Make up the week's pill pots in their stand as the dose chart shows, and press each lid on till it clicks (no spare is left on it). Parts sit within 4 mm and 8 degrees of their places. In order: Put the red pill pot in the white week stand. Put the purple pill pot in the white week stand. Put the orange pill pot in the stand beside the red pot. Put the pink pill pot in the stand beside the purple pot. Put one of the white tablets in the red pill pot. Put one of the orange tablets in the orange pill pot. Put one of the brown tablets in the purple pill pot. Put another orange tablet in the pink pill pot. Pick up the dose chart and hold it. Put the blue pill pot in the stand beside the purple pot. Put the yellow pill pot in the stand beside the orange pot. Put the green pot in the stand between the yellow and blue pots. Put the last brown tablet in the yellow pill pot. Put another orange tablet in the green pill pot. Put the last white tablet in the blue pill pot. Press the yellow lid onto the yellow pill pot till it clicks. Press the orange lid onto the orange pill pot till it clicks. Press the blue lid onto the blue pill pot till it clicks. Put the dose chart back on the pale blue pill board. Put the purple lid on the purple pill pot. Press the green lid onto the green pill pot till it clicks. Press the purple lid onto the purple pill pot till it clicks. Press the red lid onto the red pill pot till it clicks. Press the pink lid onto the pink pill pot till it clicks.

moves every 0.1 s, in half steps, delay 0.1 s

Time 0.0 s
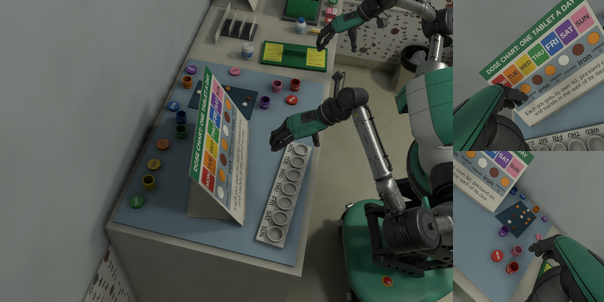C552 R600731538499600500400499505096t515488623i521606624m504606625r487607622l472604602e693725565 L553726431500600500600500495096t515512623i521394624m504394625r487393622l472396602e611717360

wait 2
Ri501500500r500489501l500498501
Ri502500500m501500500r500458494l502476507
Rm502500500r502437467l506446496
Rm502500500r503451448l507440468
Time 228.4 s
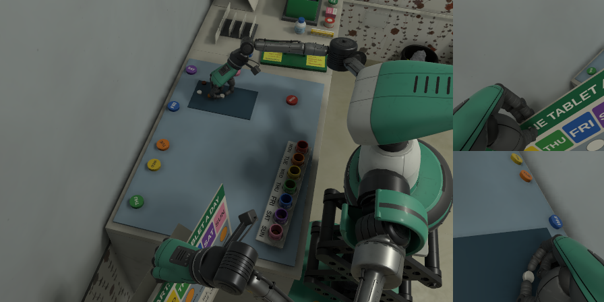C552 R503790537500600500411500455007t517530606i518561608m506543574r490540566l479539559e606739539 L481702330487599506589514457000t514461624i523447625m505447624r490457556l478458551e567714297

Rt500503500i501495500
Rt500502498i500497498r500500499
Rt501506496i501494496m500500497r500500497l500500498
Rt501509495i501492494
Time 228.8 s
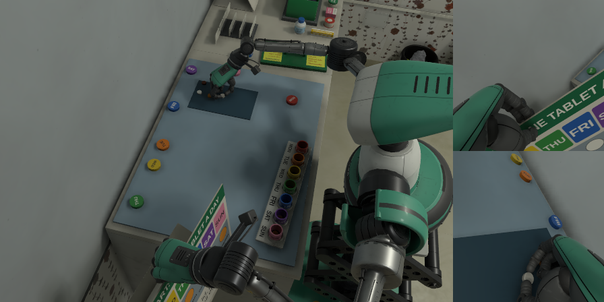C552 R503790537500600500411500455006t518531607i518559609m506543574r490540566l479539559e606739539 L481702330487599506589514457000t514461624i523447625m505447624r490457556l478458551e567714297

Rm500500497r500500497l501500497
Rm500500497r500500497
R500494500m500500497r500500497l501500498
R500474500500498500500m500500497r500500497l500500498
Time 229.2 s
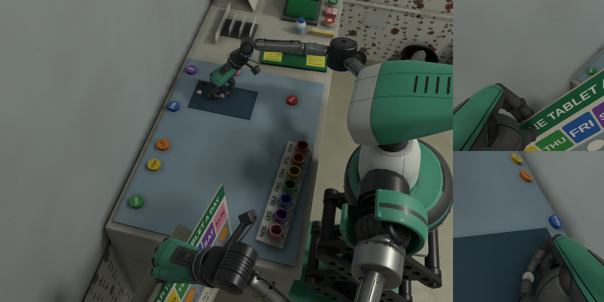C552 R503790537500600500411500455005t518532607i518560608m507544570r490540562l479539556e606739539 L481702330487599506589514457000t514461624i523447625m505447624r490457556l478458551e567714297

R501450497500496500500
R510428479500490500500m500500497r500501497l500500498
R520424456500484500500
R531442427500476500500m500500497l500501498e518478508
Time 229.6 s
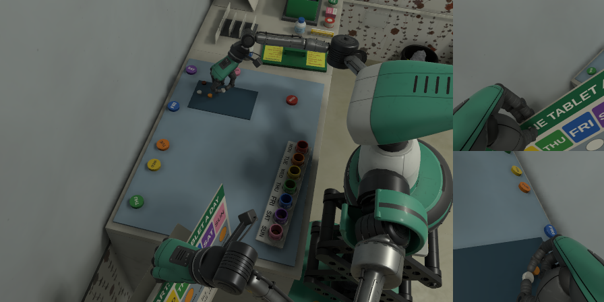C552 R504779534500600500413500450005t518532607i518560608m507544566r490540558l479540554e606737540 L481702330487599506589514457000t514461624i523447625m505447624r490457556l478458551e567714297

R538470405500472500500m500501498r499501498
R543488397499468498500
R544492394499466498500
R546494392497464499500m500501499r500502499l500501499
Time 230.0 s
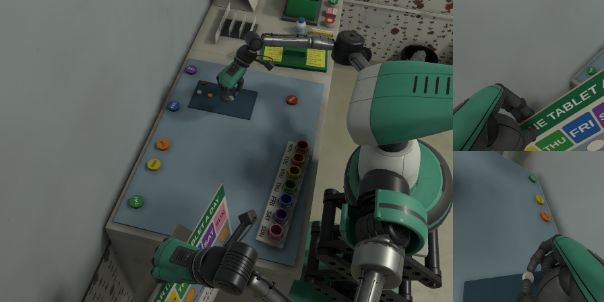C552 R512773514500600501426501433006t518532607i518560608m507545564r490541557l479541552e610734541 L481702330487599506589514457000t514461624i523447625m505447624r490457556l478458551e567714297

R546494392497462499500
R544494394497460499500
R543494395498460501500
R541494398498460501500e474504493
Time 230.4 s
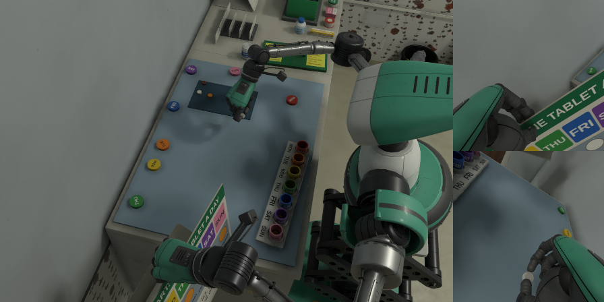C552 R521771492500600501447500415006t518532607i518560608m507545563r490543556l478542551e610735541 L481702330487599506589514457000t514461624i523447625m505447624r490457556l478458551e567714297

R542494399499460498500e467504491
R542492399499460498500
R543494397497460499500
R543492397498460501500
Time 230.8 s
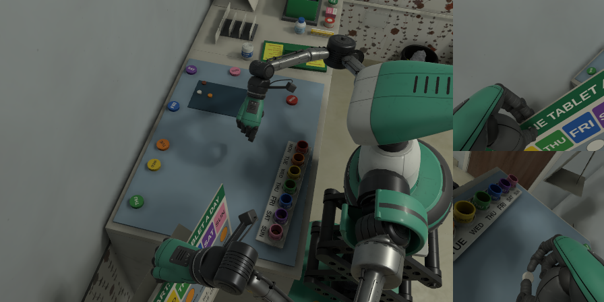C552 R530770470500600501473501404006t518532607i518560608m507545563r490543556l478542551e603737539 L481702330487599506589514457000t514461624i523447625m505447624r490457556l478458551e567714297

R543492397500460500500
R543492395500462500500
R544494394497464499500e432508461
R544494394497466499500
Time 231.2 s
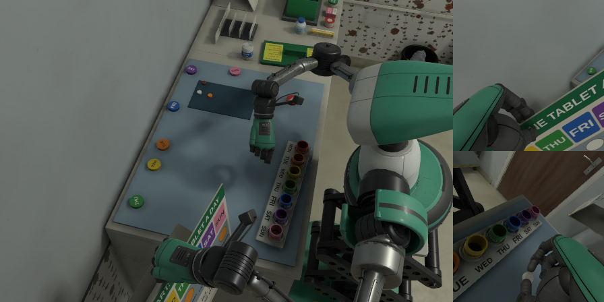C552 R539769448500600501502501400006t518532607i518560608m507545563r490543556l478542551e591740533 L481702330487599506589514457000t514461624i523447625m505447624r490457556l478458551e567714297

R543496397500470500500
R541498402500474500500
R538502412498478501500
R533508426498484501500
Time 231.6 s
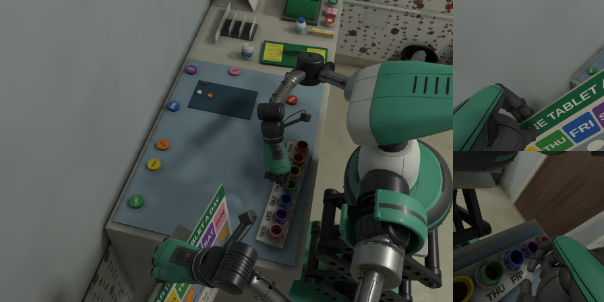C552 R547769426500600501523501403006t518532607i518560608m507545563r490543556l478542551e576742522 L481702330487599506589514457000t514461624i523447625m505447624r490457556l478458551e567714297

R524512442498490501500
R514508467
hold
hold
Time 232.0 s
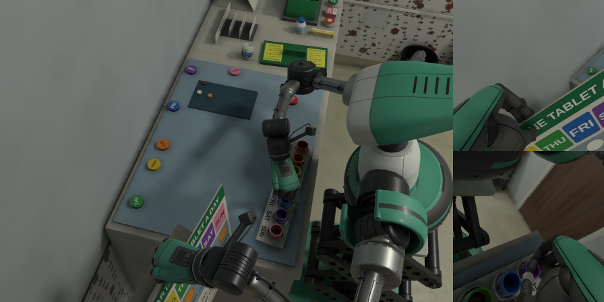C552 R551771416500600501529501404006t518532607i518560608m507545563r490543556l478542551e569744514 L481702330487599506589514457000t514461624i523447625m505447624r490457556l478458551e567714297

hold
R507518508t499508495e510504511
R513538512e519512517
R510542509e517516513
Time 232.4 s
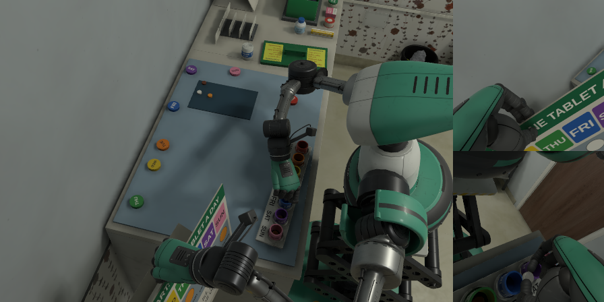C552 R552773417500600500529500404006t518532607i518560608m507545563r490543556l478542551e570744515 L481702330487599506589514457000t514461624i523447625m505447624r490457556l478458551e567714297

R504534505498498501500e511514507
R503520501e507510502
R500510500500500500500t500506497i502492496e503504501
Rt500502499i501497499
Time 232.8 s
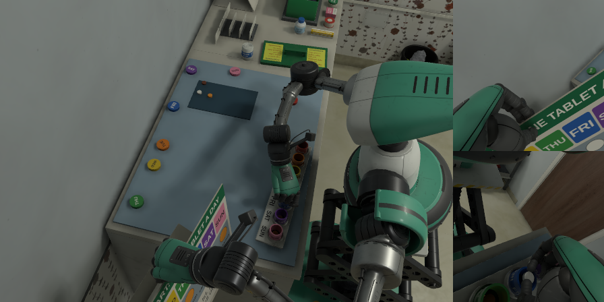C552 R553779418500600499530500405006t518532607i518560608m507545563r490543556l478542551e573747517 L481702330487599506589514457000t514461624i523447625m505447624r490457556l478458551e567714297

Rt500499500i500501500
Rt500498500i499502500
Rt500497501i499503500
Rt500495500i499507500m500499504r500499502l500499502
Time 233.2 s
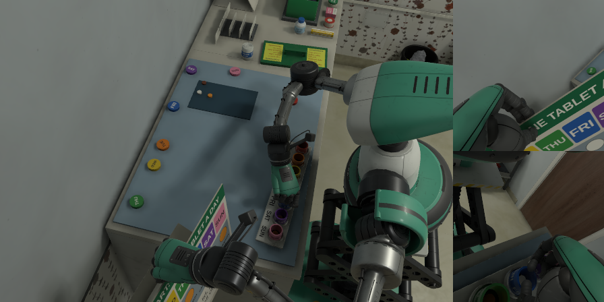C552 R553780418500600500530500404008t517530607i518561608m507545563r490543556l478542551e572747516 L481702330487599506589514457000t514461624i523447625m505447624r490457556l478458551e567714297

Rt500495500i499507499m500499506r500498506l500499503
Rt500497499m500500506r500499505l501497504
Rm500500506r500499503l501499505
Rm500499505r500500502
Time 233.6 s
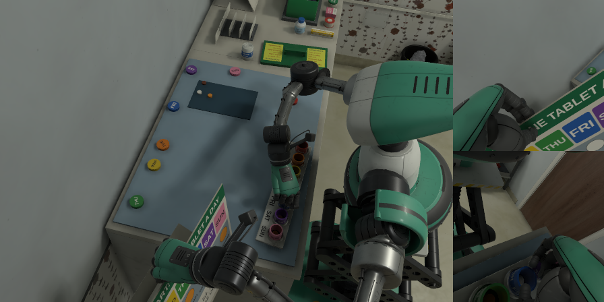C552 R553780418500600500530500404016t517525607i517568608m507544568r490541561l478540554e572747516 L481702330487599506589514457000t514461624i523447625m505447624r490457556l478458551e567714297

R502494499m500499504r500500502l500500503
R499472498r500500502
R498446494r500500502l500500502
R493438486r500500502
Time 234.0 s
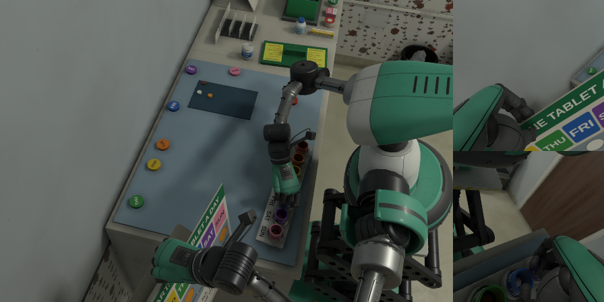C552 R553776418500600500530500404016t517525606i517569607m507544574r490541563l478539559e572746516 L481702330487599506589514457000t514461624i523447625m505447624r490457556l478458551e567714297

R491446480
R493466486r500499501
Rr500499501
R500498500
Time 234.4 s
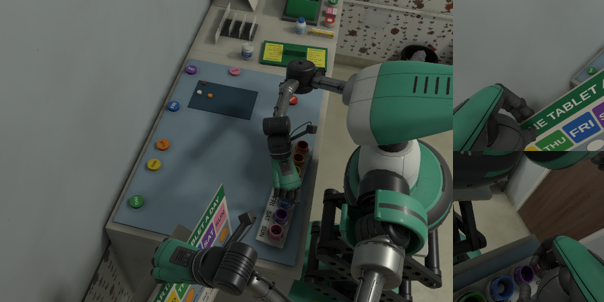C552 R551767414500600500530500404016t517525606i517569607m507544574r490541565l478539560e567742513 L481702330487599506589514457000t514461624i523447625m505447624r490457556l478458551e567714297

hold
hold
Rt500498504i500504506m499500504
Rt500488513i500515515m499502521
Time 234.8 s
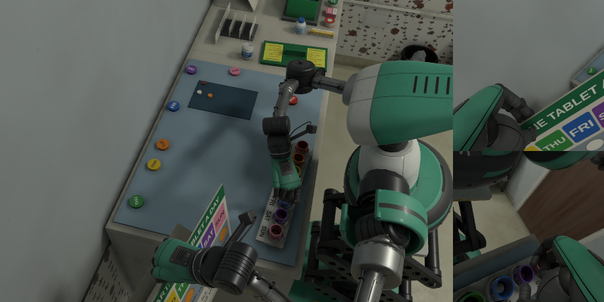C552 R551767414500600500530500404016t517525607i517569608m507544574r490540566l478539560e567741512 L481702330487599506589514457000t514461624i523447625m505447624r490457556l478458551e567714297

Rt500477517i504528516m498523542
Rt499472513i506529509m500555544
Rt500475503i505516502m501552526
Rt498486498i503505499m502535507
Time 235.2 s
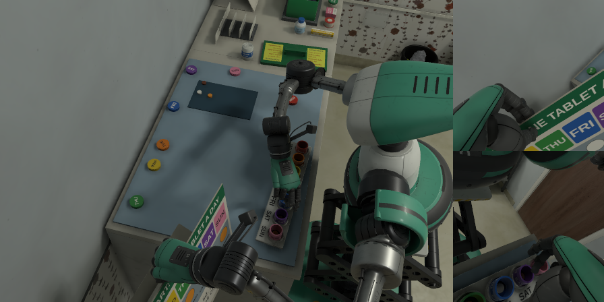C552 R551767414500600500530500404066t517502625i520598625m504567619r490540566l478539560e567742512 L481702330487599506589514457000t514461624i523447625m505447624r490457556l478458551e567714297

Ri502503499m501516500
hold
hold
R471502513500510500500t500504501i500497501m500500499
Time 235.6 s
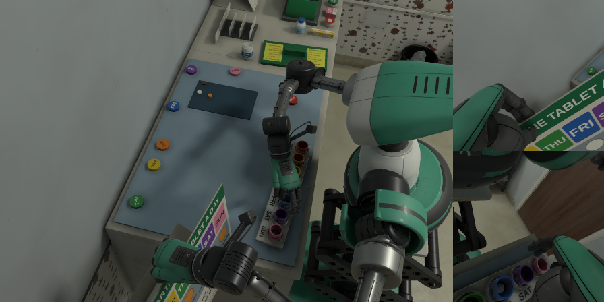C552 R551767414500600500530500404096t515488623i524606624m506605626r490540566l478539560e567742512 L481702330487599506589514457000t514461624i523447625m505447624r490457556l478458551e567714297

R439504524501522497500t500512502i500489502m500493500
R422504531501530497500t500517501i500485501m500488500
R422504531501536497500i500488500m500488500e507490514
R426502529499538498500t500510500i500490500m500488500e507488512
